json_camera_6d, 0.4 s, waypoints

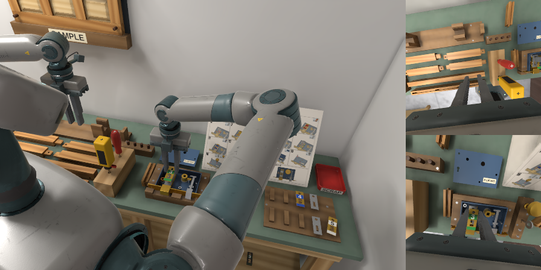R -114 124 981, -5 78 63, 98 17 -14, 27. L -440 -51 931, -5 78 63, 98 17 -13, 24. Base. Camera 805, 5 -77 -64
{"right": {"position": [-0.114, 0.124, 0.981], "rotation": [0.210, -0.606, 0.768, 0.977, 0.167, -0.135], "gripper": 0.027}, "left": {"position": [-0.440, -0.051, 0.931], "rotation": [0.208, -0.607, 0.767, 0.977, 0.170, -0.130], "gripper": 0.024}, "base": [0.000, 0.000, 0.000]}

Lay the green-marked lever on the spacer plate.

{"right": {"position": [-0.116, 0.128, 0.985], "rotation": [0.210, -0.608, 0.766, 0.976, 0.171, -0.132], "gripper": 0.023}, "left": {"position": [-0.439, -0.051, 0.930], "rotation": [0.208, -0.607, 0.767, 0.977, 0.170, -0.130], "gripper": 0.024}, "base": [0.000, 0.000, 0.001]}
